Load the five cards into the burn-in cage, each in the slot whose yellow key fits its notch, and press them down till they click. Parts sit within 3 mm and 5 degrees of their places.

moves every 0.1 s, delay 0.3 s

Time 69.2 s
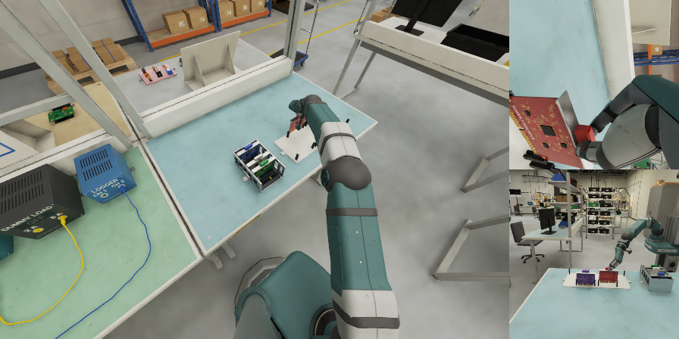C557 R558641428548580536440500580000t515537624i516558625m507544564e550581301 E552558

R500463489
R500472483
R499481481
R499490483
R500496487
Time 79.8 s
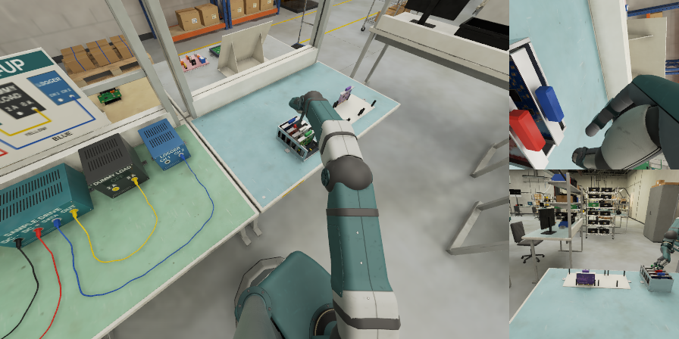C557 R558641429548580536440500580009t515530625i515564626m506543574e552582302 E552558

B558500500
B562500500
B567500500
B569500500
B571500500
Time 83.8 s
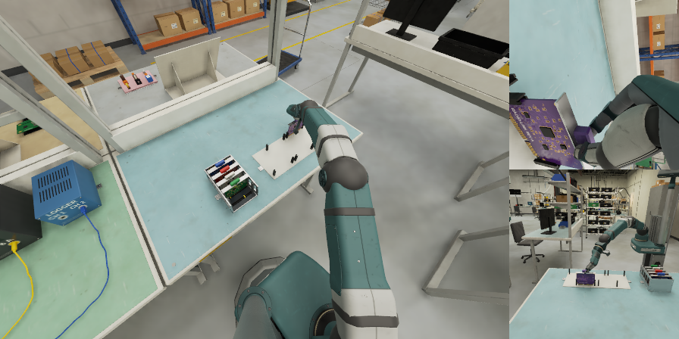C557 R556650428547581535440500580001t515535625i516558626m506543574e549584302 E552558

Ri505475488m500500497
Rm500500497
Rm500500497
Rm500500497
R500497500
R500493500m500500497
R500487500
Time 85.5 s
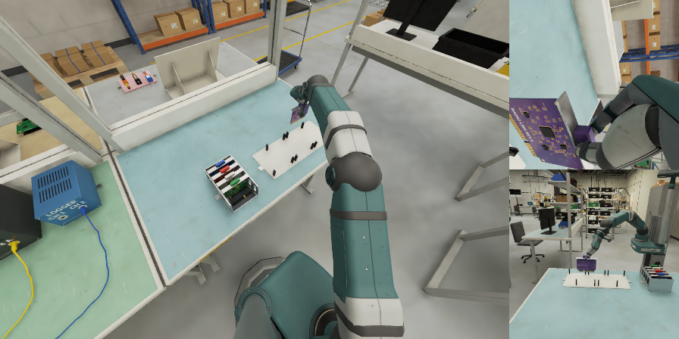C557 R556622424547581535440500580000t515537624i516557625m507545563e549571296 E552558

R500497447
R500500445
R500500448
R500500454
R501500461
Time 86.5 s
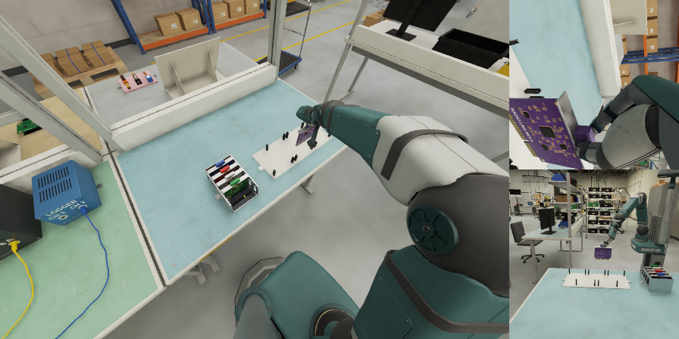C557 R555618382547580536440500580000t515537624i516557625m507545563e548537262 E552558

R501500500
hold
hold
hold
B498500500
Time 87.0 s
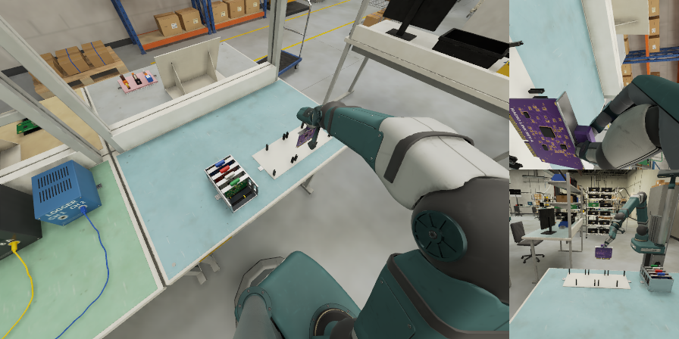C557 R555618381547581535440501580000t515537624i516557625m507545563e548537261 E552558

B490500500
B479500500
R498498498 B468500500
B458500499
B450500499
B443500499
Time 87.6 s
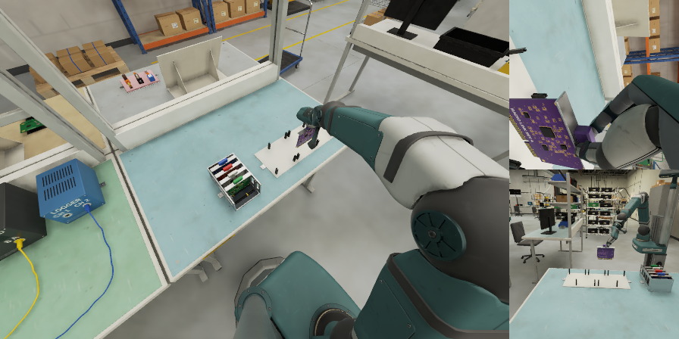C557 R555618381547581535440501580000t515537624i516557625m507545563e548537261 E552558

B437500499
B433500499
B431500499
B432500499
B434500499
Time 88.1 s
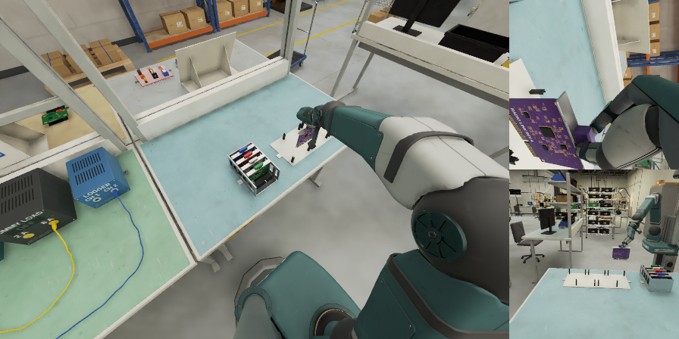C557 R555618381547581535440501580000t515537624i516557625m507545563e548537261 E552558

B438500499
B444500499
B452500500
B460500500
B470500500
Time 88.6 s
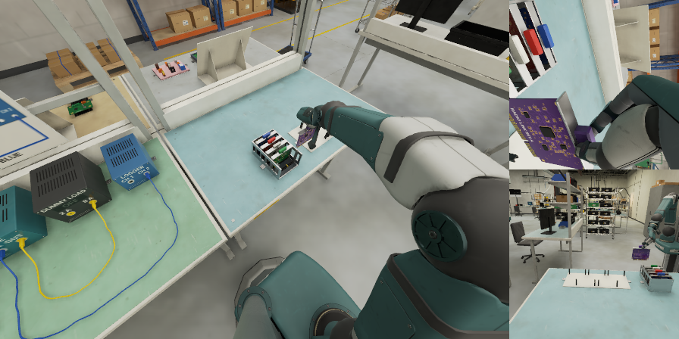C557 R555618382548581535440501580000t515537624i516557625m507545563e549537262 E552558

B481500500
hold
hold
hold
hold
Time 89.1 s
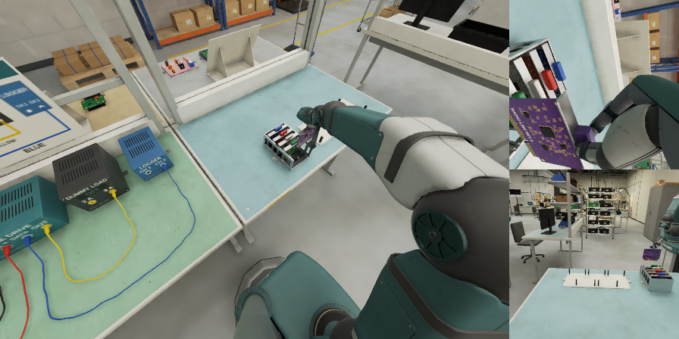C557 R556618382548581535440501580000t515537624i516557625m507545563e549537262 E552558

hold
R498503498
R495508497501500501500
R492513495502499501500
R492517495
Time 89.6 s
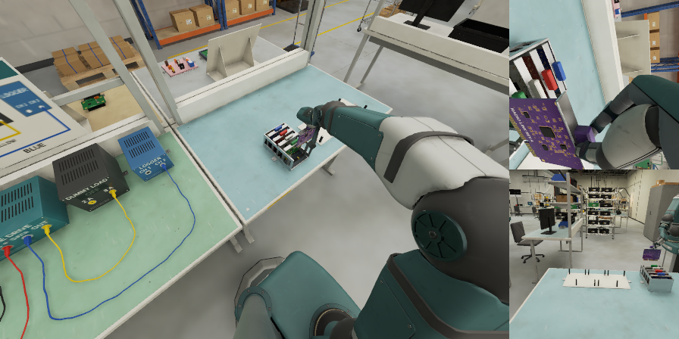C557 R555619381547581535440501580000t515537624i516557625m507545563e548537261 E552558

R494518496501499500500
R497516498
R499512499
R500507500
hold
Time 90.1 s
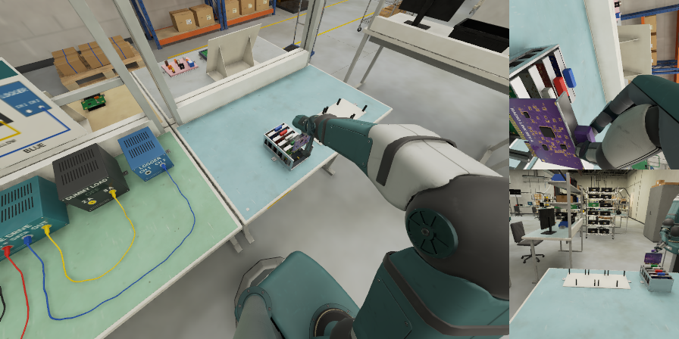C557 R552627379546580537439498579000t515537624i516557625m507545563e548538263 E552558

hold
hold
R500503499501500501500
R500506499501501501500
R500508499
R500508499
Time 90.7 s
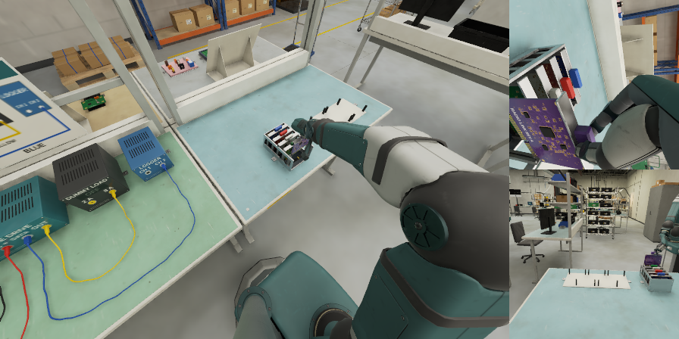C557 R552629380546580538439498579000t515537624i516557625m507545563e548538264 E552558

R500505500
R500502500
hold
hold
R500503500
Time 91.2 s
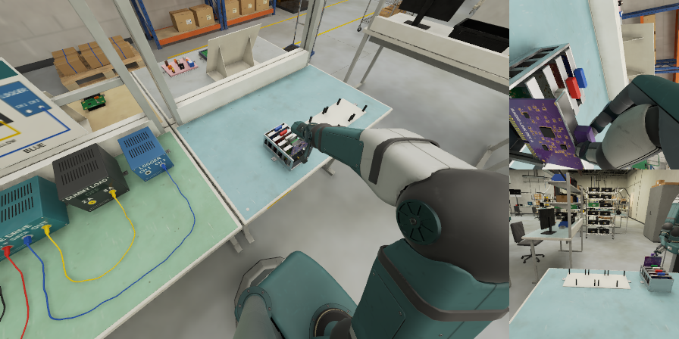C557 R552632379546581538440497580000t515537624i516557625m507545563e548539265 E552558

R500508500
R500514500
R500519500
R500525500
R500528500
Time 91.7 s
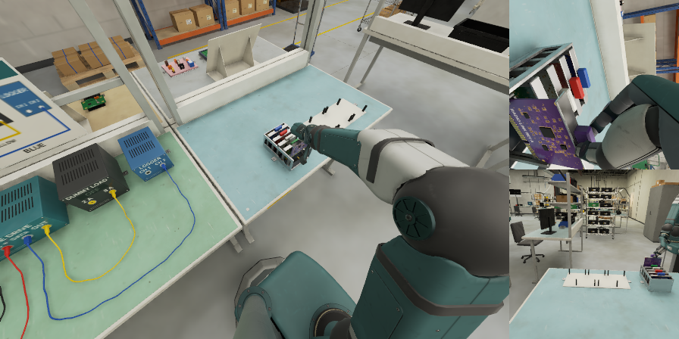C557 R552636379546581538440497580000t515537624i516557625m507545563e548540267 E552558

R500526499
R500522499
R499517500
R499512500
R500510499t505525489i505476489
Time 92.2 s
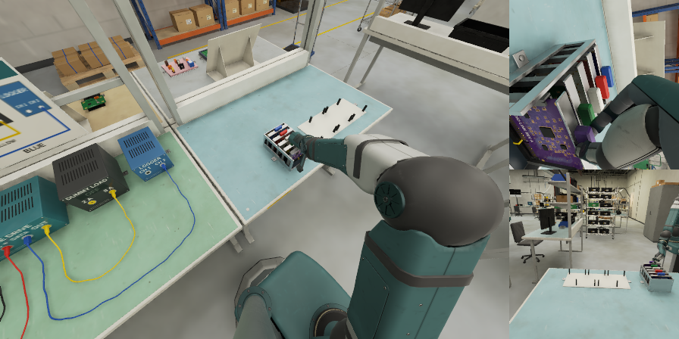C557 R552649379546581538440497580000t515537624i516557625m507545563e548545274 E552558

R500509500
R499505500t504525490
R500501500
R500498500
R499496500
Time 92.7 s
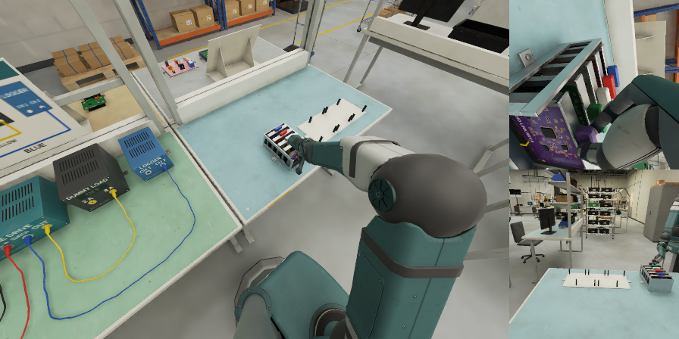C557 R552650380546580539440496580000t514537624i516557625m507545563e548546275 E552558

hold
hold
Rt502519492i504481492
Rt500507498i501493498
Rt500499500i499501500
R499498499t499497500i496503500
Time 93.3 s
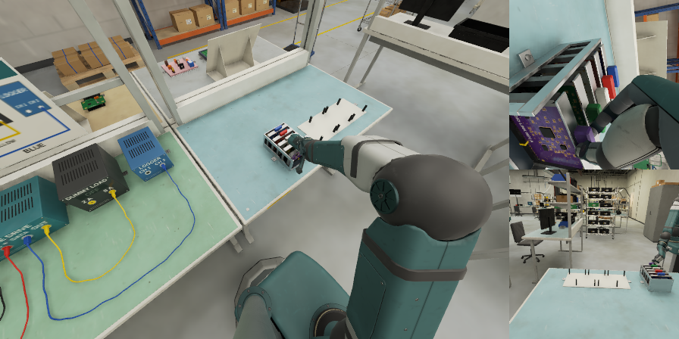C557 R552650379546581538440497580000t515536624i516557625m507545563e547545274 E552558

Rt499496500i498505500
Rt500495499i499506499m500498503
Rt500496500i500504500m500498505
Rt500498500i500501500m500499507
hold
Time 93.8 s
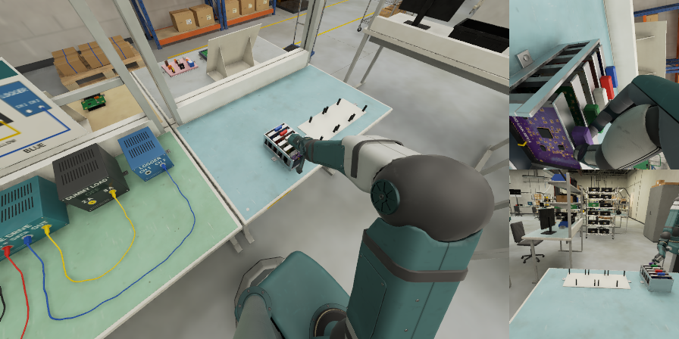C557 R552649379546580538440497580006t515532625i515561626m507545563e548545274 E552558

Rt500501500
Rm500500502
R500496500m500500502
R500491500m499500502
R500484500m499500502
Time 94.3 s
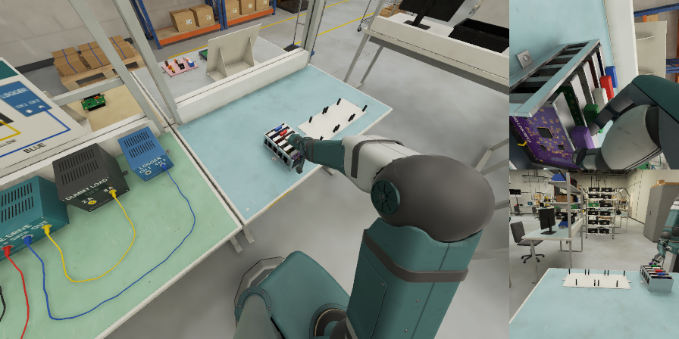C557 R552649379546581538440497580009t515530624i515564626m507543571e548545274 E552558

R500479499m500500502
R500481499
R500487500
hold
hold
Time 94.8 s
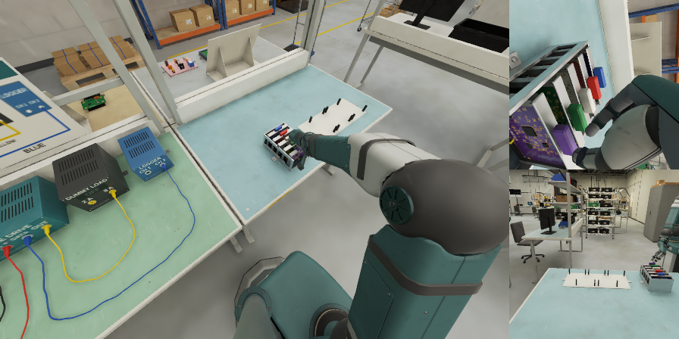C557 R552641379546580538439497580008t515530624i515563626m506543574e548542270 E552558

R501500499
hold
hold
R500500500
hold
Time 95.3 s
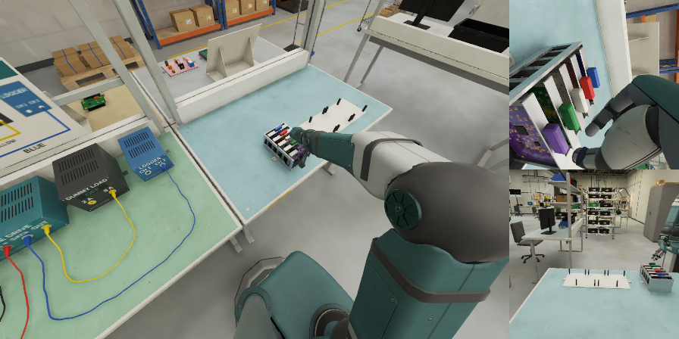C557 R552639379546580538440497580008t515530624i515563626m507543574e548541269 E552558

R500501500
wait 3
R500497496t500488500i500512500
R500493492t500483500i500517500
R501486485
R501481478
R502476471
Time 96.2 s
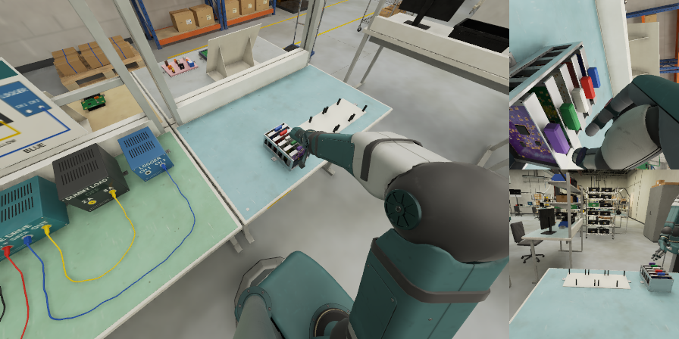C557 R552639378546581538440497580017t515525625i515569626m507543574e548540267 E552558

R502473468
R502474470
R502479474
R502485482
R502491489
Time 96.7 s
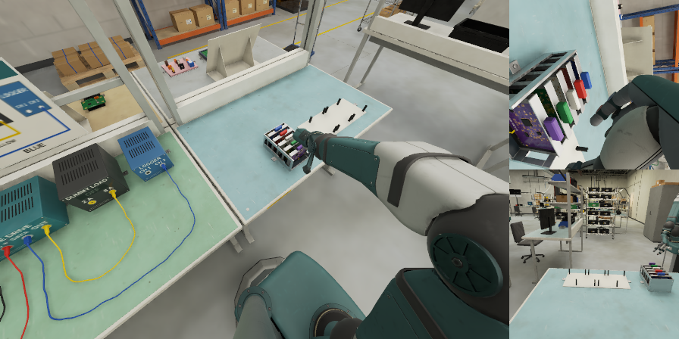C557 R552628365546580538440497580034t515513624i515580626m507543574e548532250 E552558

R501496495
hold
hold
hold
hold
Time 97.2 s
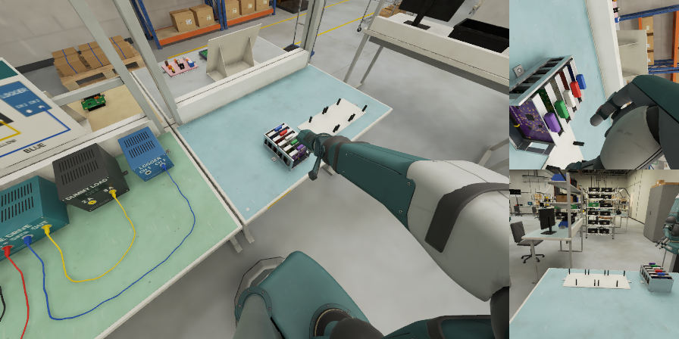C557 R552622358546580538440497580034t515513624i515580626m507543574e548530243 E552558

hold
hold
hold
hold
hold
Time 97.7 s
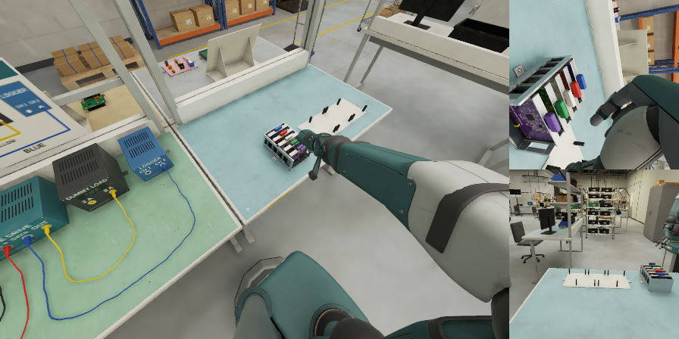C557 R552622358546580538440497580034t515513624i515580626m507543574e548530243 E552558

hold
hold
hold
hold
hold
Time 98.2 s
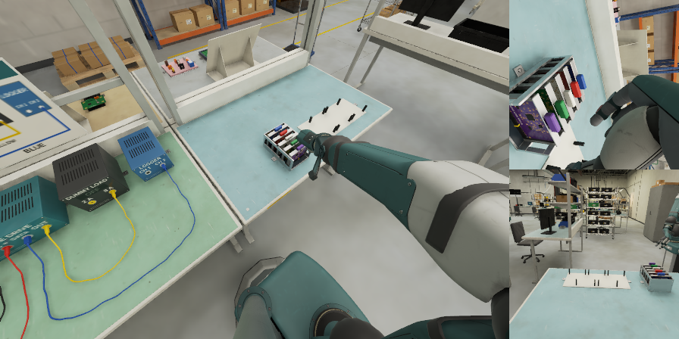C557 R552622358546580538440497580034t515513624i515580626m507543574e548530243 E552558

done
